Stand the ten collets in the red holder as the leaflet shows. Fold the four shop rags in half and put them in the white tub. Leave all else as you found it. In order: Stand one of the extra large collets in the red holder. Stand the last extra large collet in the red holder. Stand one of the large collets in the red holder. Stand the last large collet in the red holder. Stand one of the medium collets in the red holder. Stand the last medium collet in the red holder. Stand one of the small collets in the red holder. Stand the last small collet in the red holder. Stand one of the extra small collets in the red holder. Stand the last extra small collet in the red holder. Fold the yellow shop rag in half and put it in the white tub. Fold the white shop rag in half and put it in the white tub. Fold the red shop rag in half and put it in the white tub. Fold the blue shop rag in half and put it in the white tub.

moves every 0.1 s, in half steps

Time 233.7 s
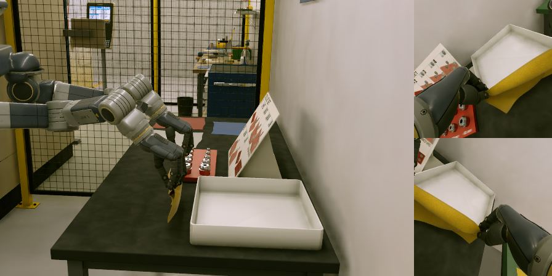C515 R483597510507600500600493495000t514537625i522550626m507553626r487547622l472549610e398567559 L486596561507600499400507505000t515459625i521448626m503449625r488453622l472451609e422569631

R511516497502500517500 L513510499502500515500
R511516497502500517500 L511512499500500515500
R511518499500500516500 L509514498500500516500
R506520500500500516500 L506516500502500517500
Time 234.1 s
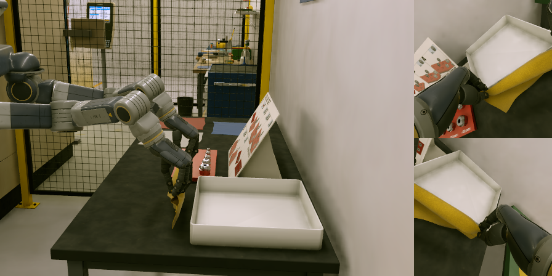C515 R485602510494600500600506496000t514537625i522550626m507553626r487547622l472549610e402565554 L488599561494600500400494505000t515459625i521448626m503449625r488453622l472451609e423568627

R504520499502500515500 L501516498502500515500
R502520499502500515500e519494476 L498516499500500515500i497526487
R498520499500500516500e516492480 L494514500500500515500
R492518500500500515500 L489512501502500515500
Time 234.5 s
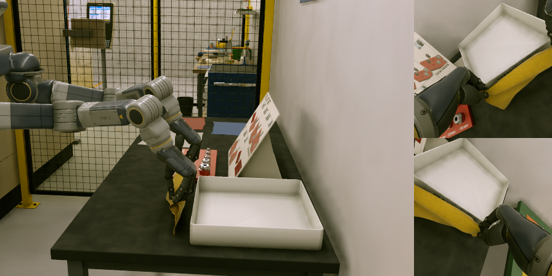C515 R485606510482598501598518496000t514537625i522550626m507553626r487547622l472549610e406564550 L487603561482598501402482505000t515458625i522447626m503449625r488453622l472451609e424568623

R485514500500500508500 L485510500
R481512501 L484508500499500502500
R479510502 L481508503
R479510500 L481508501e497504512
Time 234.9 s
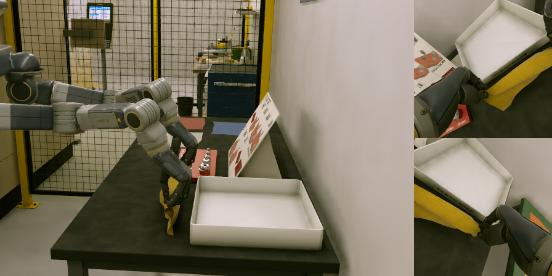C515 R482609510480598501598520495000t514537625i522550626m507553626r487547622l472549610e405566551 L484605561480598501402480505000t515458625i522447627m503449625r488453622l472451609e424569623

R479510500 L481508501
R479510500 L483506502
R479508500 L484506500
R481506501 L485506500
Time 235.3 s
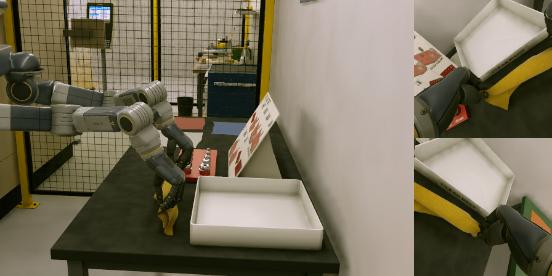C515 R478611510480598501598520495000t514537625i522550626m507553626r487547622l472549610e402568554 L481606561480598501402480505000t515458625i522447627m503449625r488453622l472451609e423571626

R485506500 L487504501
R490504499 L490502499
R494502500 L494502498
hold
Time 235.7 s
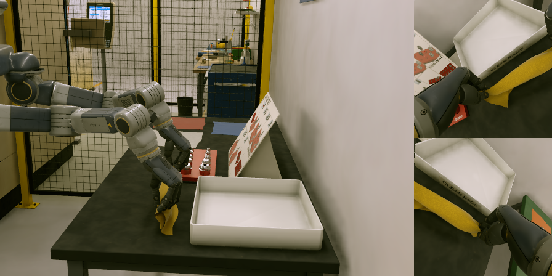C515 R476612510480598501598520495000t514537625i522550626m507553626r487547622l472549610e401569555 L479607561480598501402480505000t515458625i522447627m503449625r488453622l472451609e423572627

hold
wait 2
R496502499 L502498501
R494504498501500498500 L506500500501500498500
R492508500501500496500 L511504499501500496500
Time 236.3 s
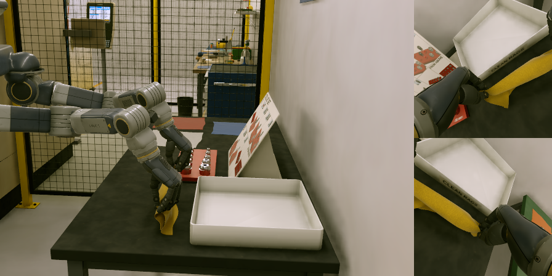C515 R476613510480598501598520495000t514537625i522550626m507553626r487547622l472549610e401570555 L480607561480598501402480505000t515458625i522447627m503449625r488453622l472451609e423572626

R490510499499500496500 L513508499499500496500
R488512499499500496500 L508514500499500496500
R487512501501500496500 L502518501499500496500
R487510501501500496500 L498520499500500494500
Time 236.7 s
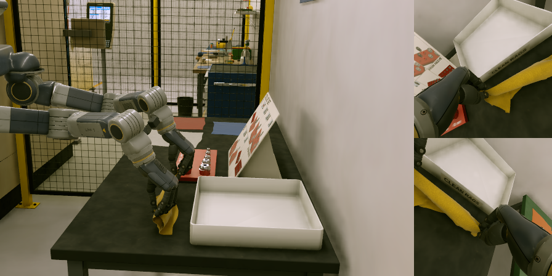C515 R474616510483599501598517496000t514537625i522550626m507553626r487547622l472549610e399572557 L483611561483599501402483505000t515458625i522447627m503449625r488453622l472451609e422573626

R486508498499500496500 L496520499
R485510500500500494500 L494520500499500496500
R485510500e489506509 L492520500500500494500
R485510500499500496500e489504509 L490520499
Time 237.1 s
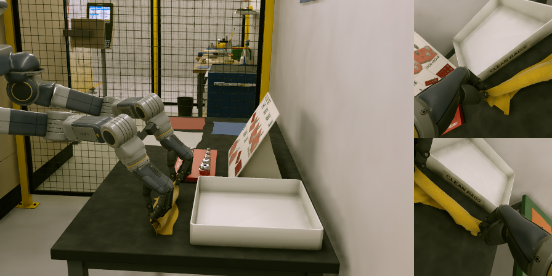C515 R471618510487599501599513495000t514537625i522550626m507553626r487547622l472549610e396574559 L482615561487599500401487505000t515458625i522447627m503449625r488453622l472451609e421577628

R485508500499500496500 L489518501501500496500
R485508500499502496500 L487518501500500494500
R485508500501500496500 L487518501
R485508500501500496500 L487516501501500496500e496506507
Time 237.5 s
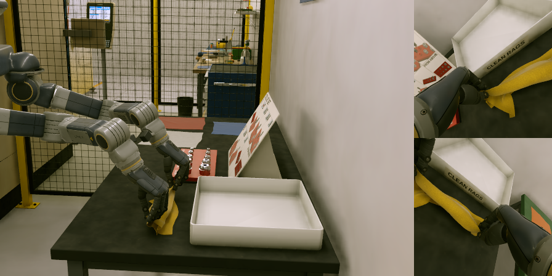C515 R469620511490600501599510495000t514537625i522550626m507553626r487547622l472549610e393576561 L480620561490600500401490505000t515458625i522447627m503449625r488453622l472451609e419580630

R488506499499500496500 L490514499501500496500
R490504499 L490510499
R492504500501500498500 L492508500501500498500
hold
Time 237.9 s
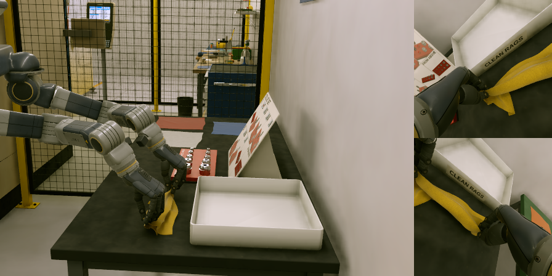C515 R467622511492600501600508495000t514537625i522550626m507553626r487547622l472549610e391577562 L478623561492600501400492505000t515458625i522447627m503449625r488453622l472451609e419582631

hold
hold
Rt506536482i497481491m498489494r500502500l500502500 Lt505465481i497523490m502507496r500498500l500498501
Rt503516493i499497498m498501497r499511501l498511501 Lt502486492i499507496m501496498r499489501l498490501
Rt501492499i499515500m498512499r499524502l499524501 Lt500512499i499488499m501485500r499479501l499480501
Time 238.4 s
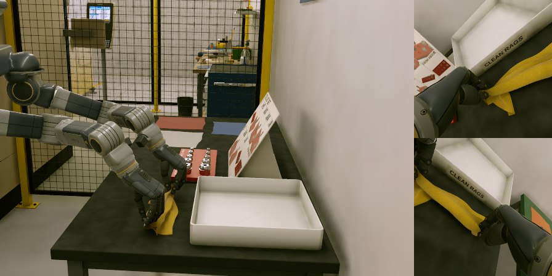C515 R467622511492600501600508495000t513538624i522552626m505555625r487553622l471555610e391578562 L478623561492600501400492505000t515458624i522446627m504447624r487447622l471445610e419582631

Rt502483500i499520500m499515499r499522500l501523500 Lt500522500i499482499m500480501r500477500l500479500
Rt502479501i499520500m499516500r501514499 Lt500524500i499480499m500481501
Rt501486500i500513499r501506498l502506498 Lt500515500i500488499m500490500l501492499
Rt500496500i500504499 Lt500504500i500497500m500497500l501496499
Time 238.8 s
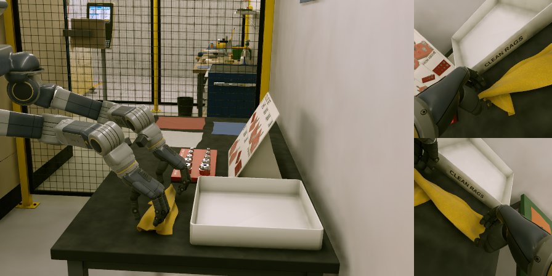C515 R467622511492600501600508495038t515520624i521573625m504572625r487572622l473575609e391577562 L478623561492600501400492505039t515480624i521426625m504427625r487427622l471426610e419582631

Rm500501500
Lm500501500
Lt500499500
Rt500501500
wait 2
R496492499501500498500 L498490499
R496484499 L498480501499500498500
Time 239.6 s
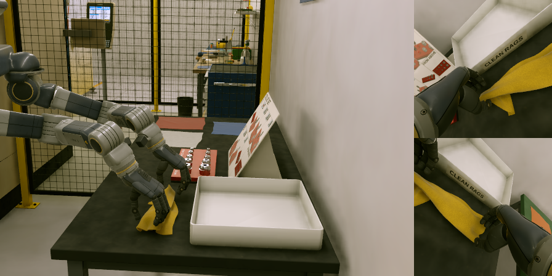C515 R467621511493600501600507495037t515521624i521573625m504573625r487573621l473575609e391577563 L478622561492600501400492505037t515479624i521428626m504427625r487427622l472425609e419581631

R496476499499500498500 L496468501
R494470498499500496500 L493458502499498496500
R494466498 L487456501
R492468500501500496500 L481460501501500496500
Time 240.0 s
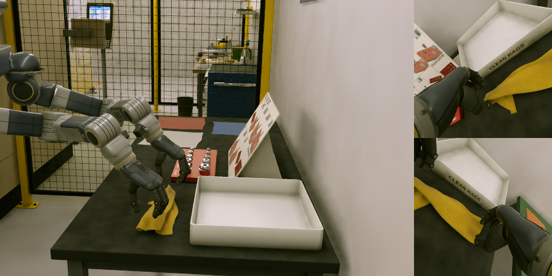C515 R466615510495600500600505495037t515521624i521573625m504573625r487573621l473575609e391575563 L477614562495600500400495504037t515479624i521428626m504427625r487427622l472425609e419579632

R490470499e500484506 L473466501e501486511
R488468499499500498500e498482506 L466472503499500498500e501488513
R484468500499500496500 L462476502499500496500
R481472501 L460478501
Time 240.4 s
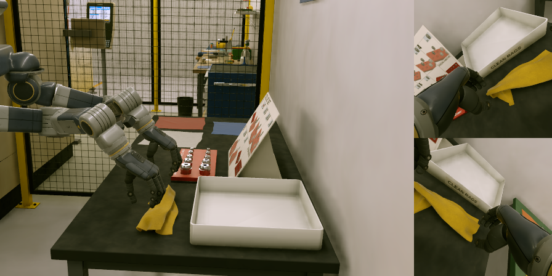C515 R464609510498600500600502495037t515521624i521573625m504573625r487573621l473575609e390572565 L471608562498600500400498505037t515479624i521428626m504427625r487427622l472425609e419577635

R482476499501500498500 L463480500501500498500
R484478500501500498500 L469482500501500498500
R488482499501500498500 L475484499
R490488499 L481488501
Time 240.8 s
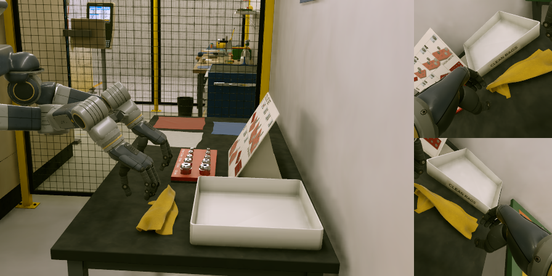C515 R461604511500600500600500495037t515521624i521573625m504573625r487573621l473575609e388571566 L464604562500600500400500505037t515479624i521428626m504427625r487427622l472425609e419577636

L489494501500500500500
hold
R498498499
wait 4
R499498498
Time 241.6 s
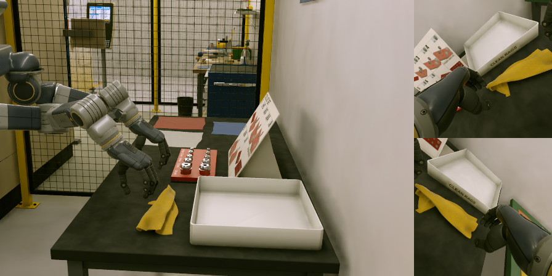C515 R460603511500600500600500495037t515521624i521573625m504573625r487573621l473575609e388571567 L463603563500600500400500505037t515479624i521428626m504427625r487427622l472425609e419577637

hold
hold
hold
R502504499t500508500i500493500m500492500r500492500l500491500 L497502497t500492500i500509500m500508500r500509500l500509500
R509508498t500512500i500489500m500489500r500488500l500488500 L497508495t500488500i500513500m500512500r500512500l500512500
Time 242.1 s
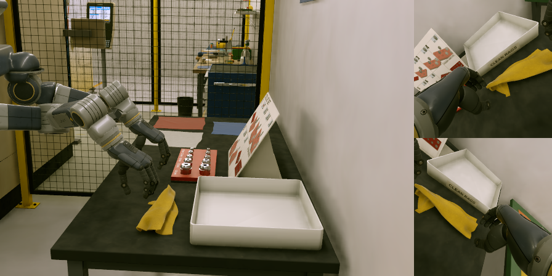C515 R461603510500600500600500495036t515521624i521573625m504572625r487573621l473575609e389571566 L463603563500600500400500505037t515479624i521428626m504428625r487427622l472425609e418577637

R515510498i500489500m500489500r500488500l500488500 L500514492t500488500i500513500m500512500r500513500l501512500
R521514500499500502500t500510500i500489500m500490500l500495500 L501518490t500490500i500507500r500506500l501506500
R523516500t500507498i500497499m500498499r500496500l500497500 L499518489t500497500i500505500m500505500r500505500l500505500
R521516498499500502500t499501500i500498500m500498500r500497500l500498500e513498489 L498518491t500496500m500504500e502502494
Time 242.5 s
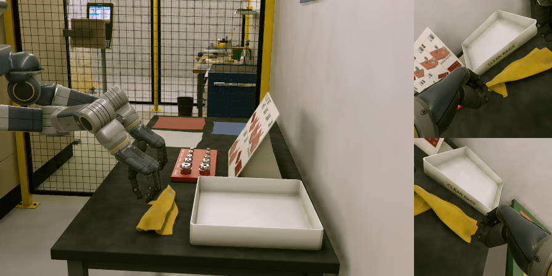C515 R465607510498600500600502495008t516536624i521558625m504558625r487560621l472562609e391572564 L463607561500600500400500505009t515465624i521442626m504441625r487441622l472438609e418579635

R521514498499500502500t500505498i500497499m500498499r500497500l500497500 L500518492t500497499i500504499m500501500l500503500
R521512500499500502500t502517493i500489497m500494498 L500518492500500500500t501488496i500507497m500503498
R521514500t500500501i500499500m500500501 L499518489t500499500i500499500m500501500
R523516498501500502500t501508498i500497499m500498500 L501518490499500502500i500497501
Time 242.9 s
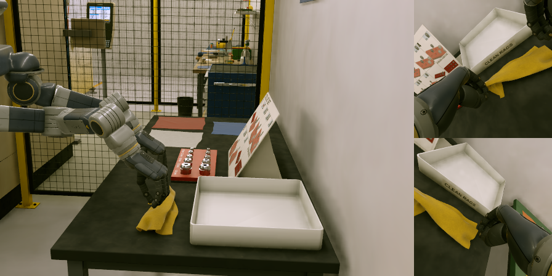C515 R470610510496600500600504495000t516544621i521555624m504555624r487557621l472559609e393572562 L464612559499600500400499505000t516459623i521447624m504444624r487443622l472441609e418580634

R523516498t499493503i500502501m500501501 L500518492i500497501m500499501
R521514500499500502500t500501500i500499500m500499500 L500518492
R521514500t500503499i500497500m500498500 L498518491502500501500
R521514500499500502500t500501500i500501500m501500500 L498518491
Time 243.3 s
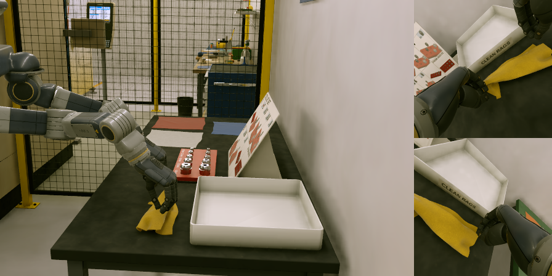C515 R476614510494600500600506495000t515542623i521555624m504555625r487557621l472559609e396573559 L464616557498600500400498505004t515462624i521444625m504443625r487443622l472441609e418582633

R521516500t500495502i500502501m500501501 L500518492
R519520499499500502500 L500520494
R513522499t500496501 L499520496
R509524498501500502500e507502491 L499518496500500500500
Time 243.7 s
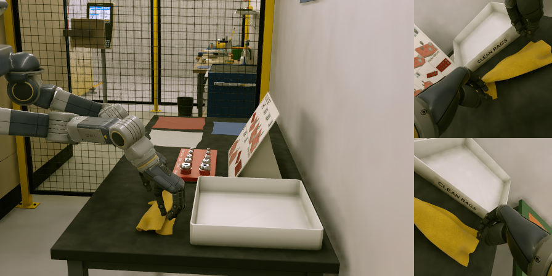C515 R480618510492600500600508495004t515538624i521557625m504556626r487557621l472559609e398575556 L465620556498600500400498505004t515462624i521444625m504443625r487443622l472441609e418584631

R504526499 L497520497499500502500
R500526500 L497520497e498504499
R498524499499500502500 L498518499
R498522499 L498514499
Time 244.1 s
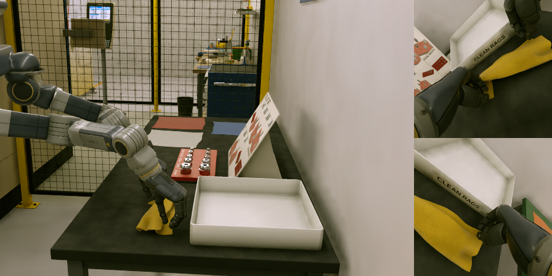C515 R481624510491600500599509495004t515537624i521557625m504556626r487557621l472559609e399576555 L464625555497600500400497504004t515462624i521444625m504443625r487443622l472441609e417585631

R498518499 L498512499
R500512500 L498508499
hold
hold
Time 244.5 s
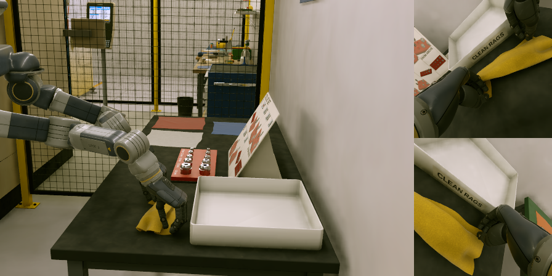C515 R481627510490600500599510495004t515537624i521557625m504556626r487557621l472559609e399578555 L464627555497600500400497505004t515462624i521444625m504443625r487443622l472441609e417586631

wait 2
R496500499 L498500499
R496502499
R498504499 L498502499
R498504499
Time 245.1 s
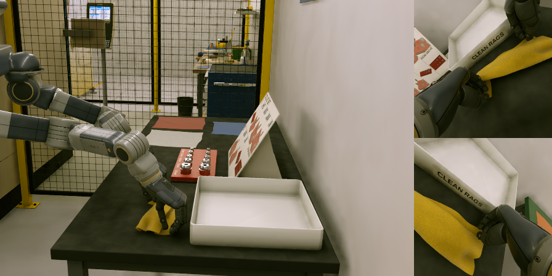C515 R481628510490600500599510495004t515537624i521557625m504556626r487557621l472559609e399578555 L464627555497600500400497505004t515462624i521444625m504443625r487443622l472441609e416587631

hold
R498502499 L498500499
L498502499
hold
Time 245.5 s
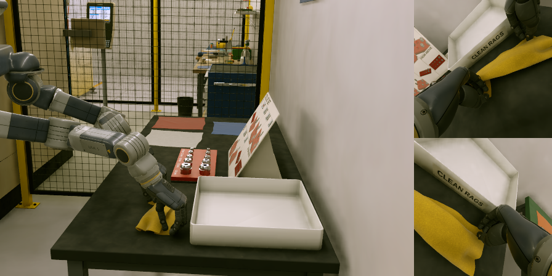C515 R481628510490600500599510495004t515537624i521557625m504556626r487557621l472559609e398578554 L464628555497600500400497505004t515462624i521444625m504443625r487443622l472441609e416587631

R498502499
L498502499
R496502499m500501500
hold
hold
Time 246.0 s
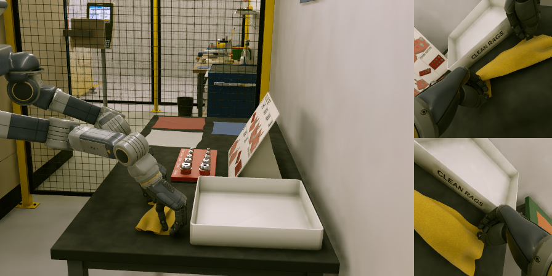C515 R481629510491600500599509495004t515538624i521557625m504556625r487557621l472559609e398579554 L464628555497600500400497505004t515462624i521444625m504443625r487443622l472441609e416587631

L498500501
L493500502
L489502503
R496504499i500499500 L482502505
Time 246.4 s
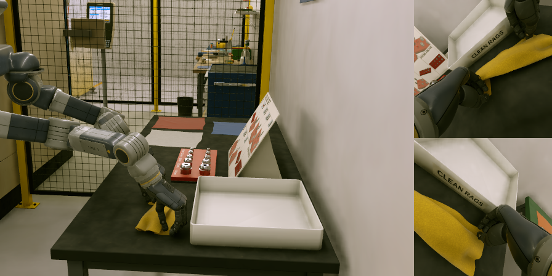C515 R481629510491600500599509495004t515538624i521557625m504556625r487557621l472559609e398579554 L464628555497600500400497505004t515462624i521443625m504443625r487443622l472441609e416587632

L477504508
R496504499499500502500 L475504510
L473504509
L473504509i499502499
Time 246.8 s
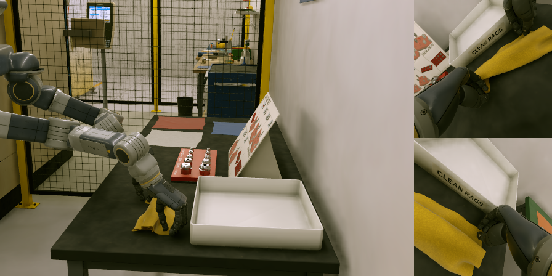C515 R481629510490600500599510495004t515538624i521556625m504556625r487557621l472559609e398579554 L458628558498600500400498504005t515462624i521442626m504443625r487443622l472441609e414589635

L473502507501500502500i499503499
L475502508
L475500508i500503500
R496506499 L475498508i500501500
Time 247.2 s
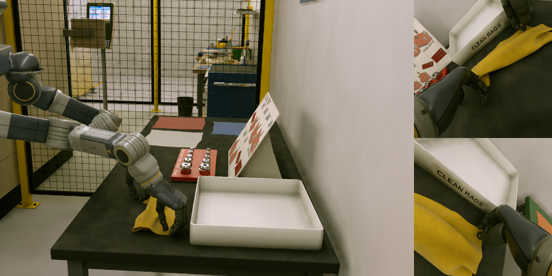C515 R481629510490600500599510495004t515538624i521556625m504556625r487557621l472559609e398579554 L453629559497600500400497504004t515462624i521445625m504443625r487443622l472441609e412591637

L475500508i501500500
L477500508i500499500
L477500508
L477500508i500499500
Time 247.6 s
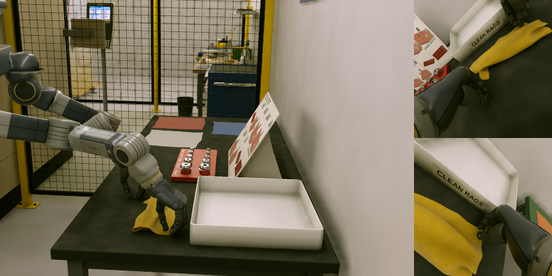C515 R481629510491600500599509495003t515538624i521556625m504556625r487557621l472559609e399579554 L448629561497600500400497505004t515462624i521444625m504443625r487443622l472441609e411592639

L477502508
L478502506
Rm500502501 L478502506
L482502505
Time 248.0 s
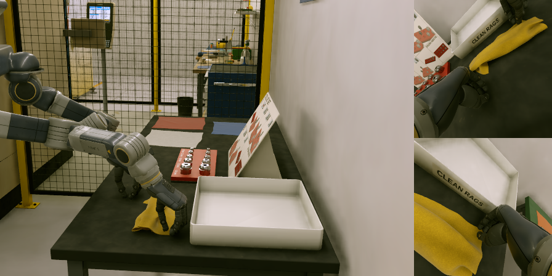C515 R481629510491600500599509495003t515538624i521556625m504556625r487557621l472559609e399579554 L444629563497600500400497504005t515462624i521443625m504443625r487443622l472441609e409594641

L489502503
Ri500501500 L494502500i500502500
hold
L496502499
R496504499
L498500499500500500500i500503499
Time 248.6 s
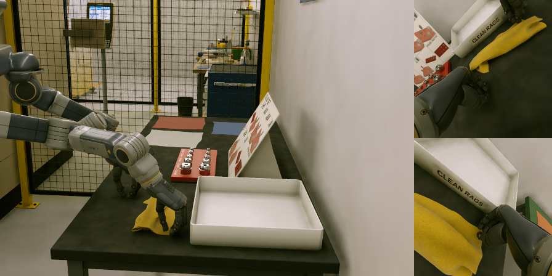C515 R481629510490600500599510495004t515538624i521557625m504556625r487557621l472559609e399579554 L443629564497600500400497504005t515462624i521442626m504443625r487443622l472441609e408594641

L498498499
L499496498500502500500
L499490498500512500500i500499500
L501484498500522500500
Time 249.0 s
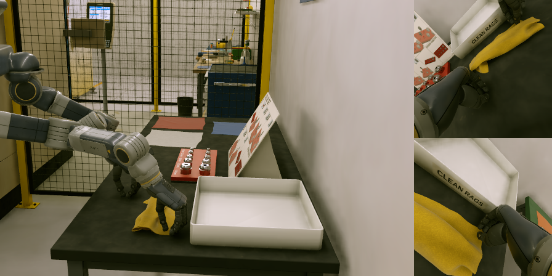C515 R481629510490600500599510495004t515538624i521557625m504556625r487557621l472559609e399579554 L443628563497600500400497508003t515462624i521445625m504443625r487443622l472441609e408594642

L501482498500526500500
Ri501500500 L503482497500528500500
L505484497500530500500
Rm500502502 L505484495500530500500
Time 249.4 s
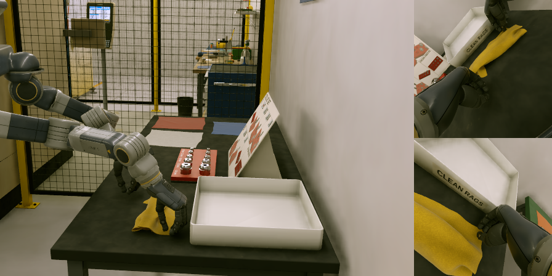C515 R481629510490600500599510495004t515538624i522556625m504556625r487557621l472559609e399579554 L444624563497600501404497529004t515462624i521444625m504443625r487443622l472441609e407591646

L508486494498528499500e499482518
Ri499500500 L512490495498528499500
L512492495500530500500
L514494494501530498500
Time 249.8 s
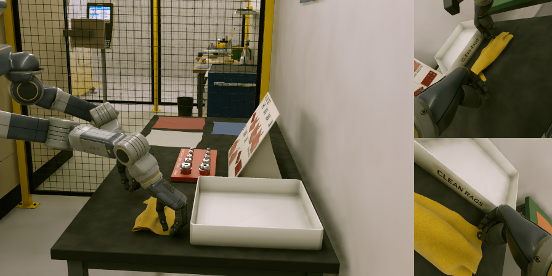C515 R481629510490600500599510495004t515538624i521556625m504556626r487557621l472559609e398579554 L447622562497600501413497550004t515462624i521444625m504443625r487443622l472441609e407588650

L513496491499530498500
L513496491498528499500
Rm500503501 L514496494500528500500
L514498494500530500500
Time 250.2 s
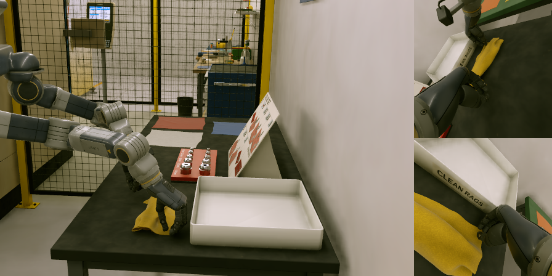C515 R481629510490600500599510495004t515538624i521556625m504556625r487557621l472559609e398579554 L450621561498600501427498568004t515462624i521444625m504443625r487443622l472441609e407586651

L513498491498530499500e506488502
L513498491498528499500
L514498494500528500500
L514498494500530500500
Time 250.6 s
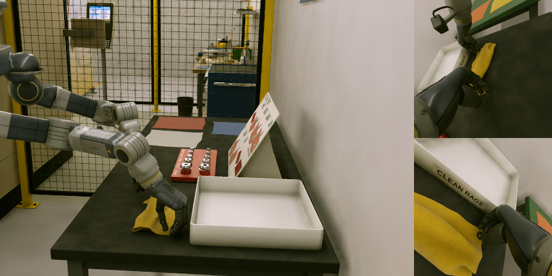C515 R481629510490600500599510495004t515538624i521556625m504556625r487557621l472559609e398579554 L453621559498600501444498583004t515462624i521444625m504443625r487443622l472441609e409584651

L515496492499530498500
L515496492499530498500
L512498493500530500500
L512498493500528500500
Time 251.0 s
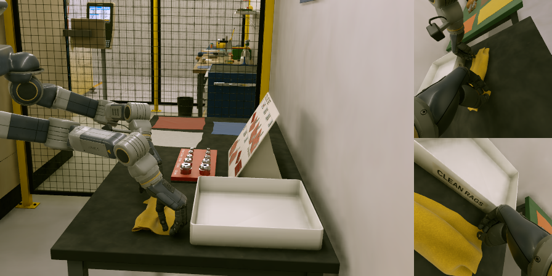C515 R481629510490600500599510495004t515538624i521556625m504556625r487557621l472559609e398579554 L457620558499600501464499593004t515462624i521444625m504443625r487443622l472441609e411583648

L512498493500526500500
L510496492500524500500e513490483
L507498496501518498500
L505500497501514498500
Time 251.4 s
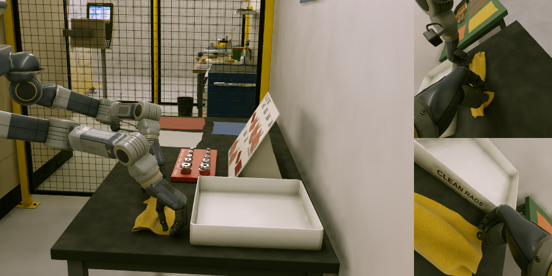C515 R481629510490600500599510495004t515538624i521556625m504556625r487557621l472559609e398579554 L460620557500600501481499598004t515462624i521444625m504443625r487443622l472441609e413582644

hold
Rm499503501 L501498498
Ri501499501m499503502
hold
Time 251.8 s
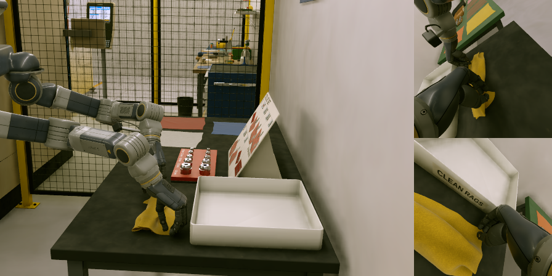C515 R481629510490600500599510495004t515538624i521556625m504557625r487557621l472559609e398579554 L460620556500600501484499599004t515462624i521444625m504443625r487443622l472441609e414582643

Li500499500
Rm500502501 Lt500506501i500492502m500503498r500501499
Lt499520503i498476504m501512485r501510491l502504498
Ri500501499 Lt499537502i497461501m502517466r503520472l507517486
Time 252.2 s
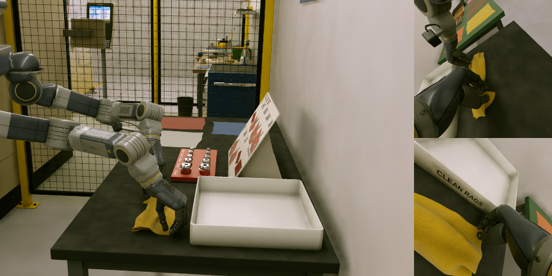C515 R481628510490600500599510495003t515538624i522555626m504557626r487557621l472559609e399579554 L460620556500600501484499599013t515469626i521434628m505448621r488446619l473442609e414582643

R496506501 Lt500541498i496461496m502509457r503517456l508521468
Lt501531496i496474495m501500466r501505459l504514458
Li497488496r500498476l500503469
Ll499499484
